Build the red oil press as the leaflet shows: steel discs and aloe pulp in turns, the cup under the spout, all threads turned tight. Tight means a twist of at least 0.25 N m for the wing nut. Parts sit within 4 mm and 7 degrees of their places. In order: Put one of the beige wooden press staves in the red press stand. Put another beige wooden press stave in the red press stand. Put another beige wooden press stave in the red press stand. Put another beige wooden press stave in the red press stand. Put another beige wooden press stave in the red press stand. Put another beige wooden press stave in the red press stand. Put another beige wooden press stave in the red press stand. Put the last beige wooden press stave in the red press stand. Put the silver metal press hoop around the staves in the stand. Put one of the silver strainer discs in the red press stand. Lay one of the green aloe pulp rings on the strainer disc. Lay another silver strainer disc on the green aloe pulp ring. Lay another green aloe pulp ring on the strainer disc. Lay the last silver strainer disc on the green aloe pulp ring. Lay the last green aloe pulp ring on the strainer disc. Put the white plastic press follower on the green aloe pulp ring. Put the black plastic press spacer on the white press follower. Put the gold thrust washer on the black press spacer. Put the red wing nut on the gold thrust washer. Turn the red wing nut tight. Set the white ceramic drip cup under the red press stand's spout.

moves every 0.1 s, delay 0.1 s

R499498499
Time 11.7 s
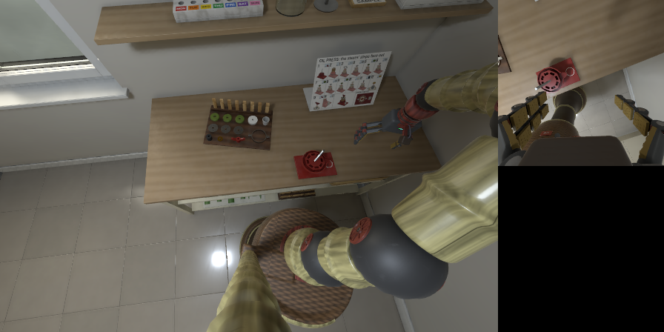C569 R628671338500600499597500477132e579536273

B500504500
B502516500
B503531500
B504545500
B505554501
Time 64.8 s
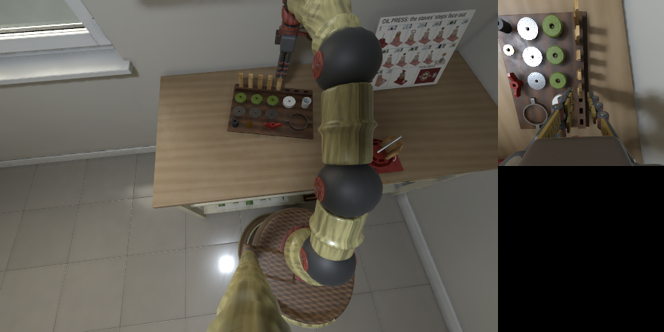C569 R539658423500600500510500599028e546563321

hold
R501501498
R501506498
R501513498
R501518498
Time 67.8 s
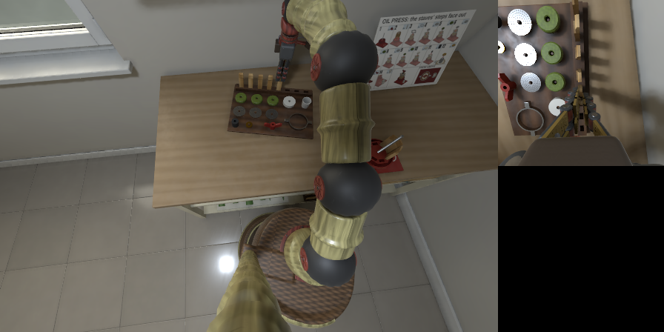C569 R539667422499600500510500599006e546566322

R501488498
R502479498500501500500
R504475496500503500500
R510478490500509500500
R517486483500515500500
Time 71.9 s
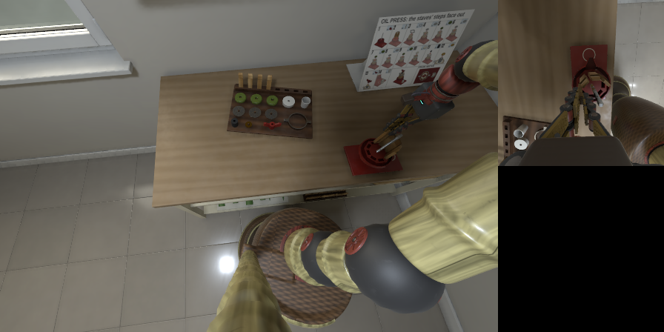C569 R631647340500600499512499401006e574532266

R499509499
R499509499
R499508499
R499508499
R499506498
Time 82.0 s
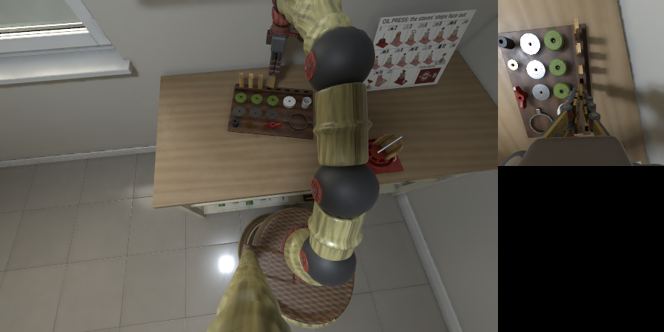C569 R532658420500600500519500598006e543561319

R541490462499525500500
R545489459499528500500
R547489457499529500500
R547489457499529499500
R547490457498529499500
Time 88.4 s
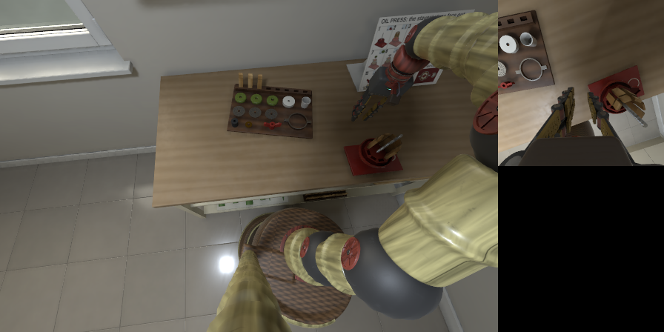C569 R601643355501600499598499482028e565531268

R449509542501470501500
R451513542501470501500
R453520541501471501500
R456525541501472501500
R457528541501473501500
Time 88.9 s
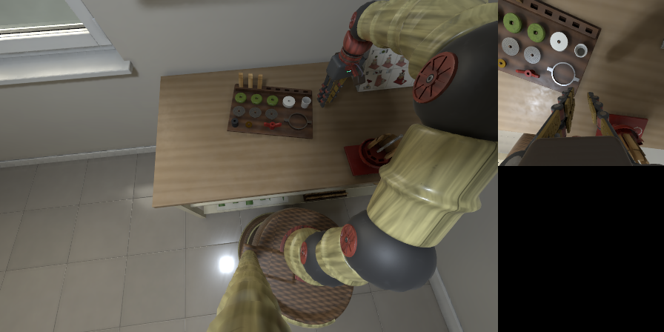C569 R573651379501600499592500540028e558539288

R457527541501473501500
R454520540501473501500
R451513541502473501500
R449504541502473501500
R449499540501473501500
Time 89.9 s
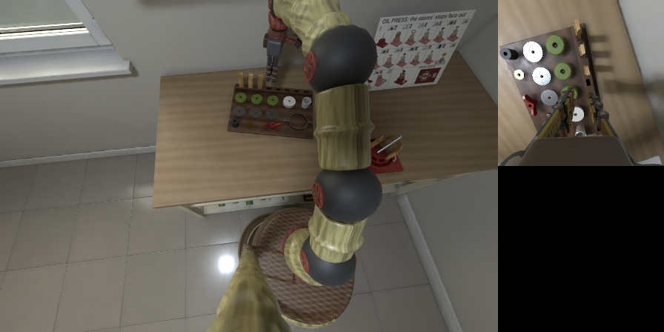C569 R524658420501600499523501597028e539564320

R481493513501490501500
R490500507501495501500
R496505502501498501500
R500505499
hold
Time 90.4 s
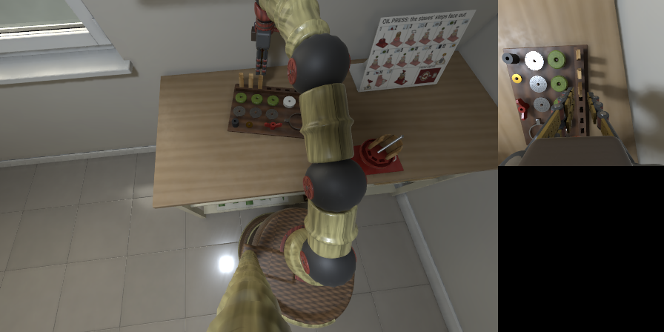C569 R516658425500600499510501599028e536568323

hold
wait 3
R502498498
R503498498
hold
hold
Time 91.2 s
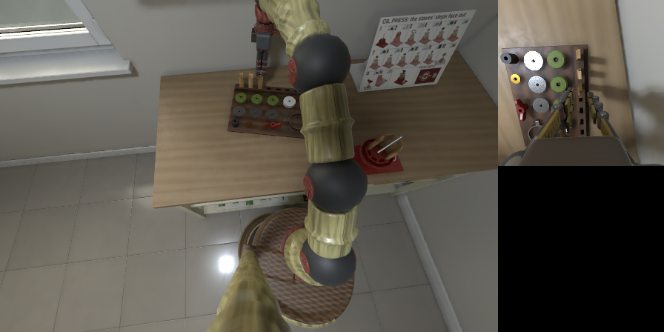C569 R517658425499600500511500599028e536568323

hold
R500502498
R500506498
R501513498
R501517498
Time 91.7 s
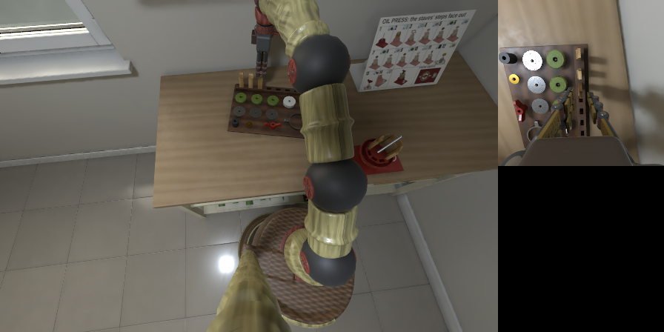C569 R517660425499600500510500599028e536568324

R501516498
R501510499
hold
R501499498
hold
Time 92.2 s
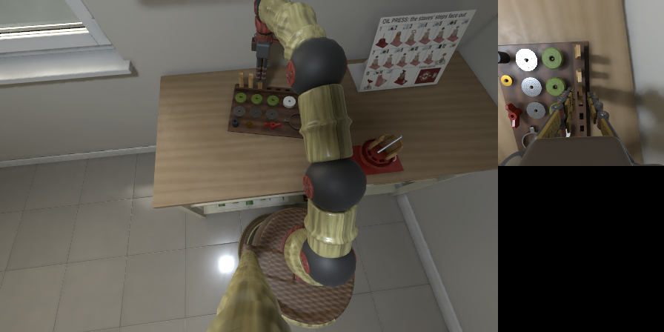C569 R517667425499600500510500599028e536570324

R500498498500500500472
hold
R501498499
hold
hold
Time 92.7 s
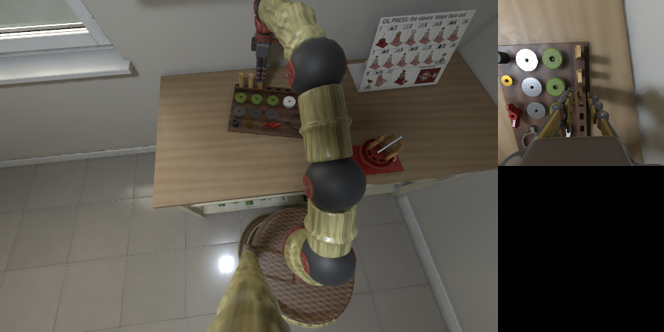C569 R517667425500600499510501599027e536571325

hold
hold
hold
hold
hold
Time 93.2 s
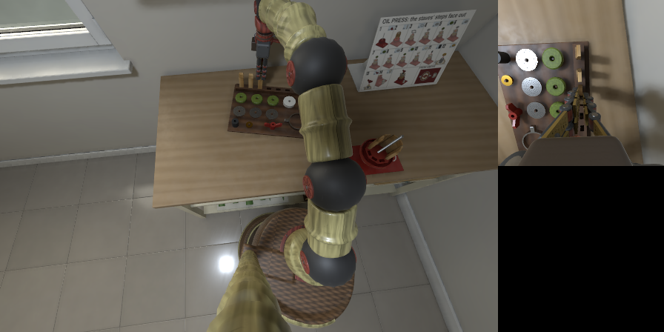C569 R517667425500600499510501599007e536571325

hold
hold
hold
hold
R501493498
R501487498
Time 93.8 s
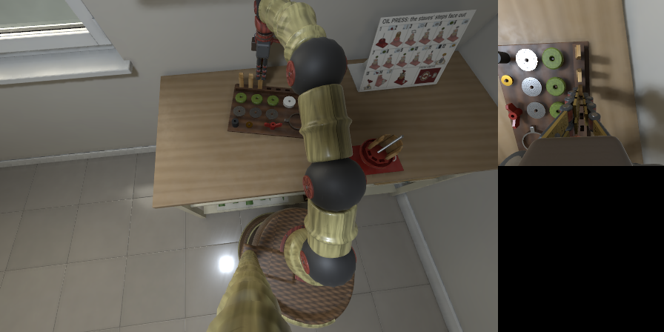C569 R517666425500600499510501599006e536570324

R501479498
R503476495500501500500
R510478489500503500500
R518484480500506500500
R527487470500509500500
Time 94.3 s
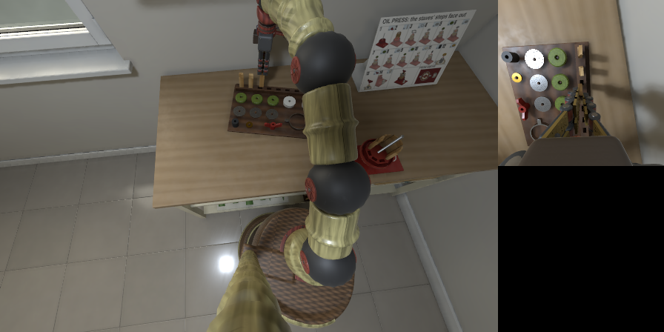C569 R519658422500600500513500599006e537566321

R533488463500511500500
R539486457499513500500
R542486454499515500500
R543486453499515500500
R543486453499515499500
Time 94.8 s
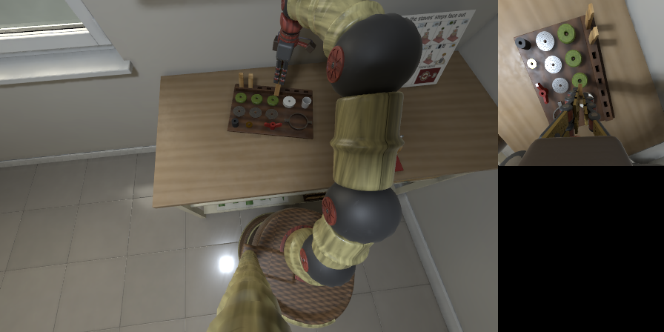C569 R539652400499600501538500593006e548546301

R543486453499515499500
R543486453499515499500
R543486453499515500500
R543485453498515500500
R543485453499515499500
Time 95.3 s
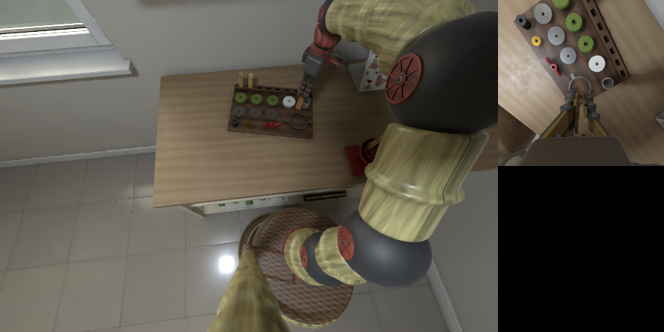C569 R561645377499600501561500579006e555535280

R543486453499515499500
R544486453499515499500
R545485454499515500500
R547484457499516499500
R548484458498517499500
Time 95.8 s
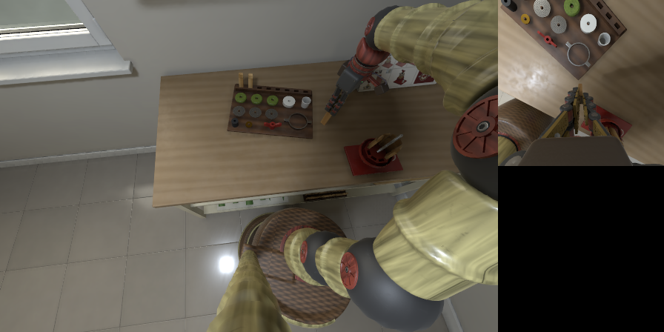C569 R583639354499600501580500560006e558529260

R550484461498518499500
R552484463499518499500
R553483467499519499500
R552483471499519499500
R547487478499517499500
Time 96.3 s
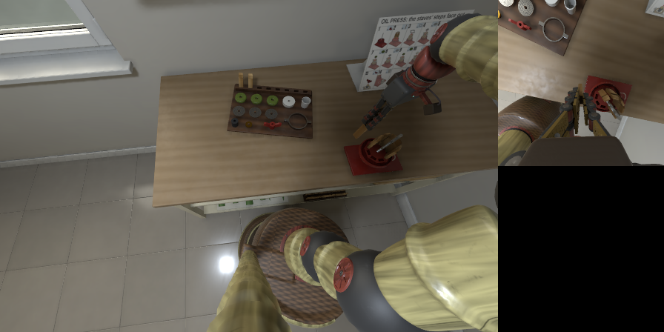C569 R608631336499600500595501531006e560527251

R540496483499515499500
R530511488499512499500
R522524491499508499500
R513531494500505499500
R506531497
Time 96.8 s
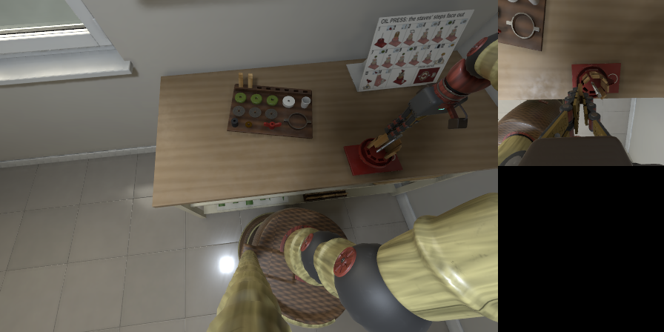C569 R622639330499600499599501512006e565528254

R501524498
R499515499
R499506499
hold
Re504497505
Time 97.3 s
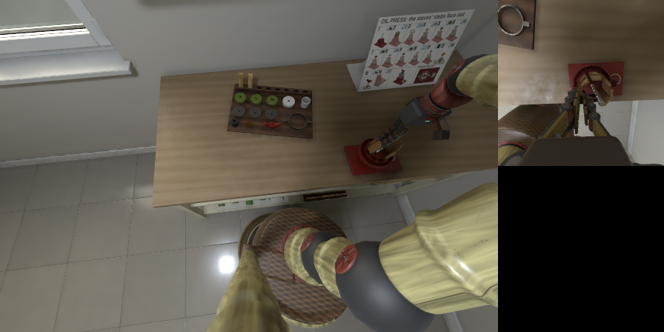C569 R623647330500600500599500512006e567530257

hold
hold
R500502500
R500506500
R500509499
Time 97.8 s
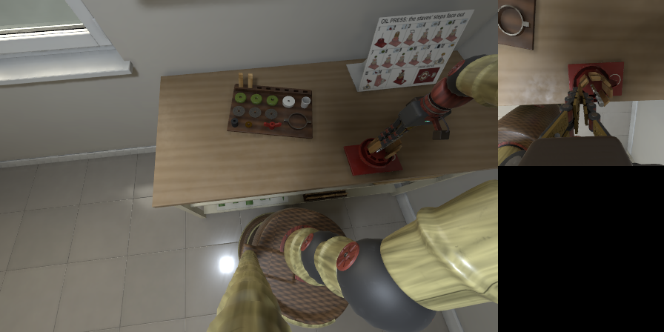C569 R623648330500600500599500512006e567529258

R499509499
R499509499
R499509499
R499508499
R500506499
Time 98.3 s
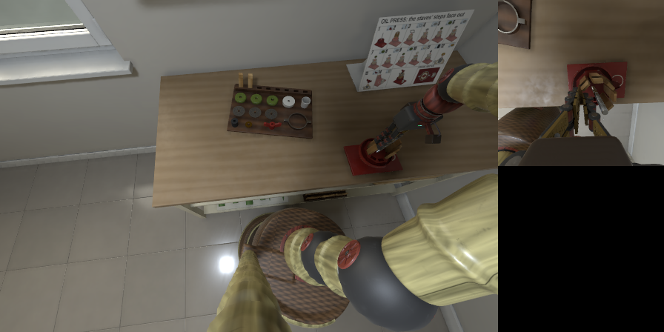C569 R623653330500600500599500512006e569530259

R500503499
hold
hold
R499501499500500500510
R499501499500500500509
hold
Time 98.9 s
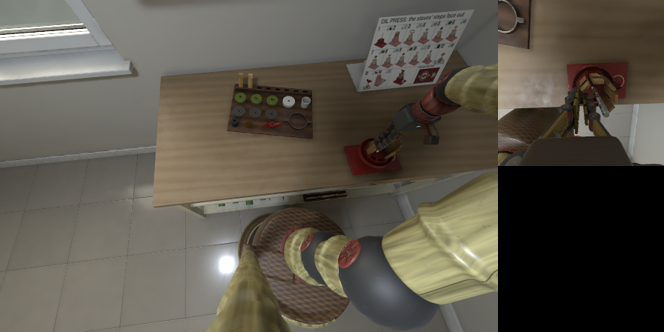C569 R623654330500600500599500512006e569531260

hold
R500499499
hold
hold
hold
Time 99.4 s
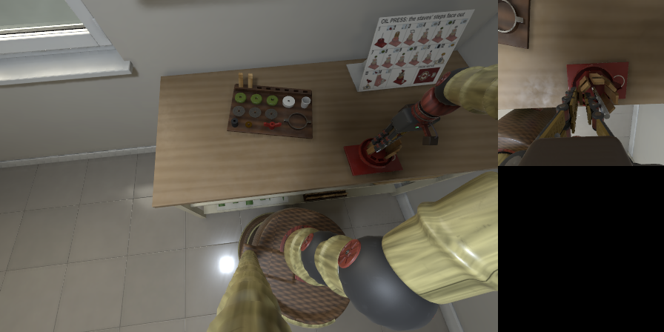C569 R623655330500600500599500512015e569531260

hold
hold
hold
hold
R498499499
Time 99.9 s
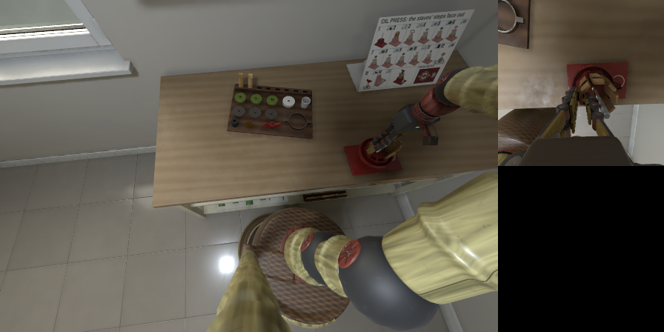C569 R623655330500600500599500512015e569531260

hold
hold
hold
R499493499
R499487499
R497478501
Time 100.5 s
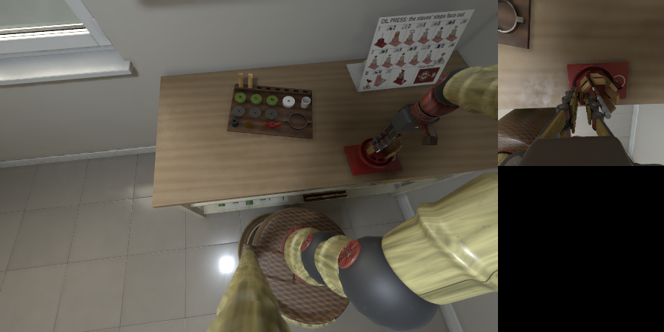C569 R622653330500600500599500512015e568530259

R494473503500499500513
R486475509500495500500
R477482516500491500500
R465487525500487500500
R456487532500484500500
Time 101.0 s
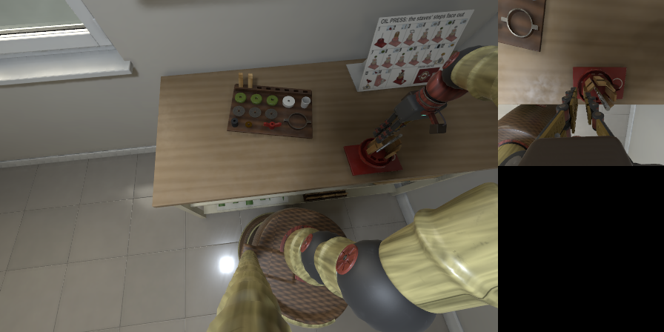C569 R616643335500600500598500521017e564528257

R451488536500481500500
R449490538500480501500
R448493539500480501500
R448496540501480501500
R447501539501480501500
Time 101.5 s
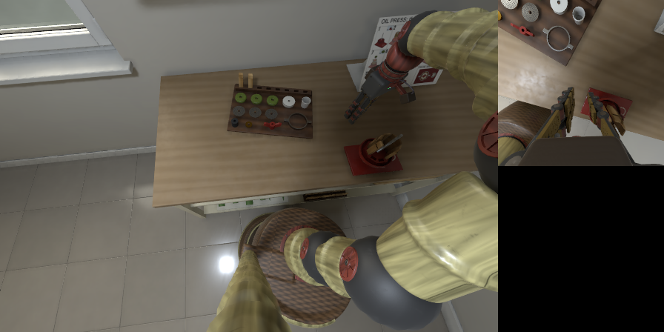C569 R591639355501600499586500552028e560529265

R448506539501481502500
R450512539501482502500
R452518539501483501500
R454525537501484501500
R456530536501484501500
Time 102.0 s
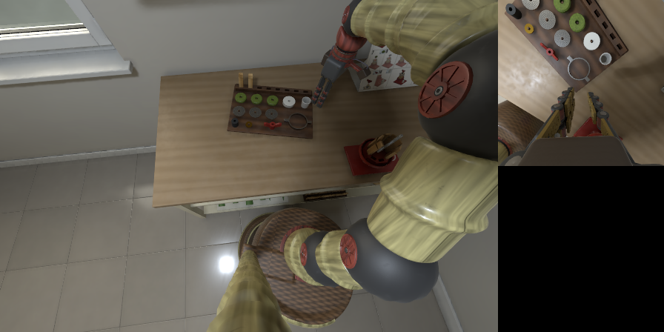C569 R565644375501600499564500577028e555535282

R457529536501485501500
R455524538501486501500
R453518540501486501500
R452513541502486501500
R452507542502487501500
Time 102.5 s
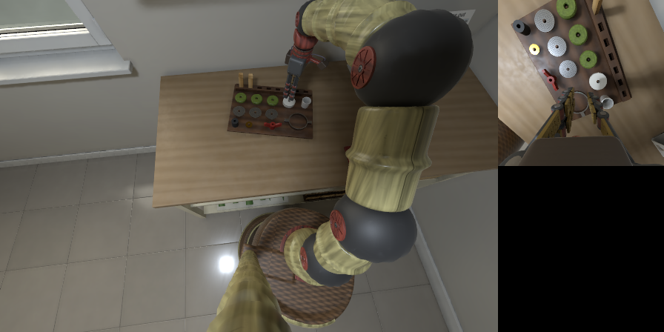C569 R541657395501600498542501591028e546547301

R452502542501487501500
R452498543501487501500
R453496542501487501500
R457494538501489501500
R463493532501490501500
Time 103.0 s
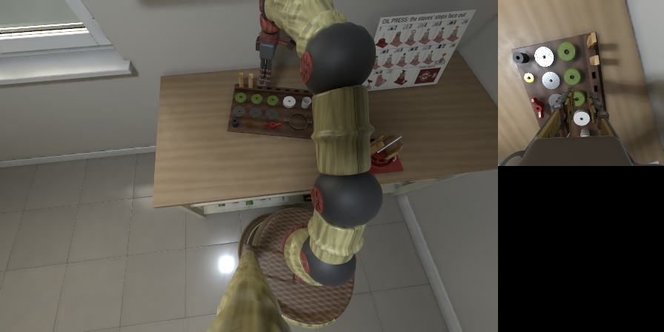C569 R516658416501600499520501598028e535563319

R473494524502493502500
R482497516502495501500
R491501508501497501500
R496505503
R500505500
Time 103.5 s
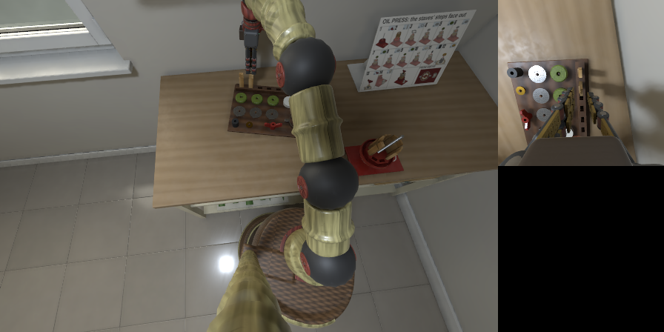C569 R505657426500600499510501599028e531572325

hold
hold
hold
hold
hold
R503498498
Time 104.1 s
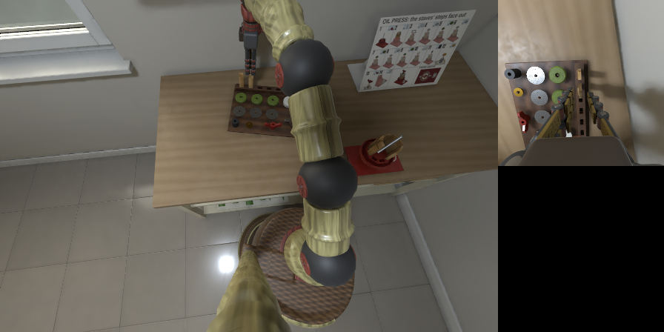C569 R505658426499600500510500599028e530572325

hold
hold
hold
R500502498
R500506498
R501513498
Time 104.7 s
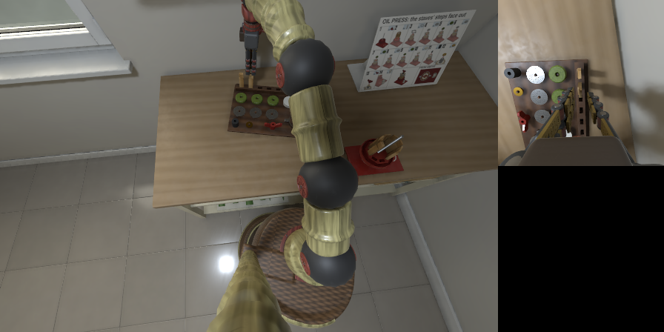C569 R505659426499600500510500599028e531572325

R501516498
R501515498
R501510499
R501504498
hold
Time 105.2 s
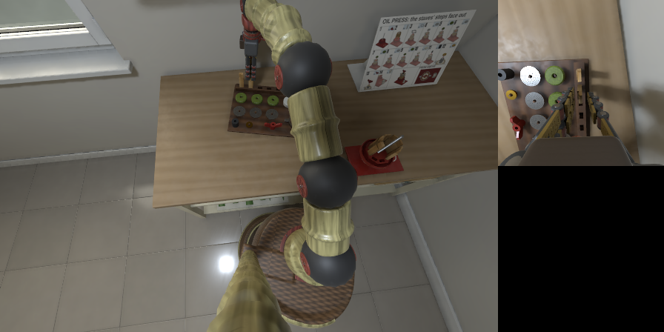C569 R506667426499600500510500599028e530574326

hold
R501498498500500500472
hold
R501498499
hold
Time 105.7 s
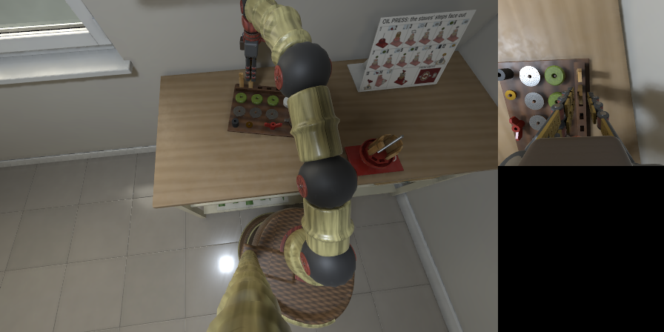C569 R506667426499600499510501599028e530574326

hold
hold
hold
hold
hold
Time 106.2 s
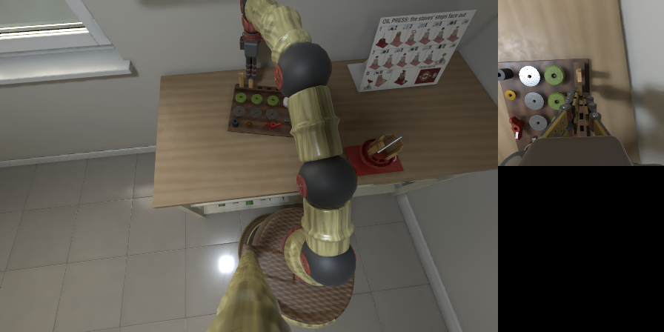C569 R506667426499600500510501599007e530574326

hold
hold
hold
hold
hold
R501493498
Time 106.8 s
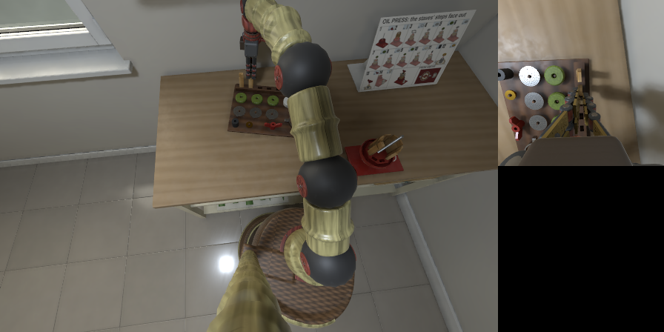C569 R506667426499600500510501599006e530574326

R501487498
R502478497
R505475495500501500500
R513478489500502500500
R522486480500503500500
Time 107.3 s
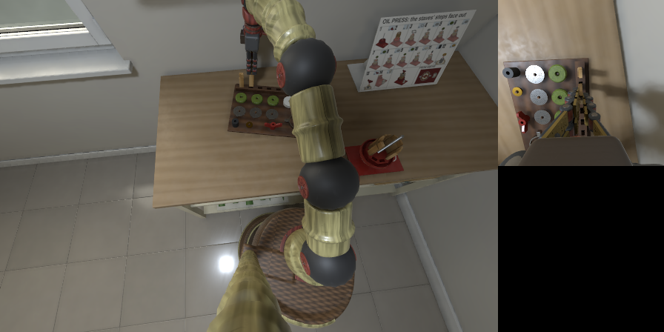C569 R508658424500600500512500599006e532569323

R533490471500504500500
R542490464500505500500
R548488459500506500500
R550489457499507500500
R551489456499507499500
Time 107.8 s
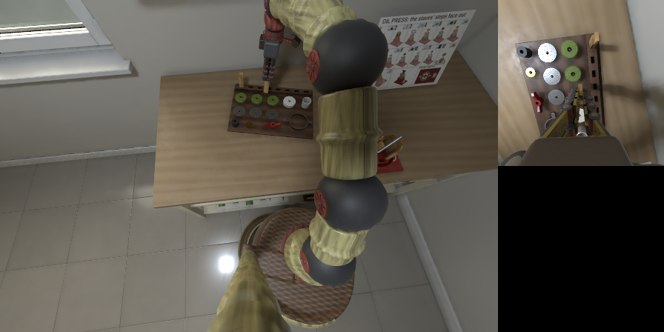C569 R528654407499600501521499598006e543551307

R551490457499507499500
R551489457499506499500
R551489456499506499500
R551489456499507499500
R551489457499507499500
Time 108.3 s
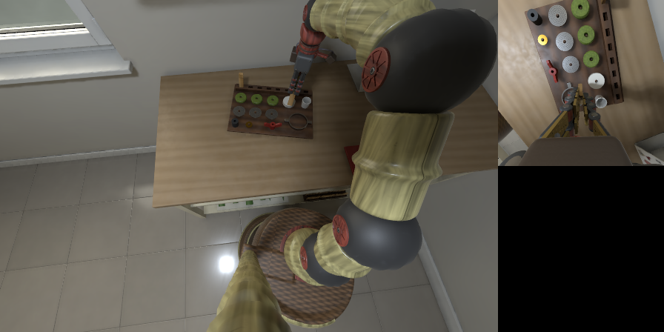C569 R554650385499600501532499595006e553539288

R551488457499507500500
R551488457499507500500
R552486457499507499500
R551484457499506499500
R551481457499506499500
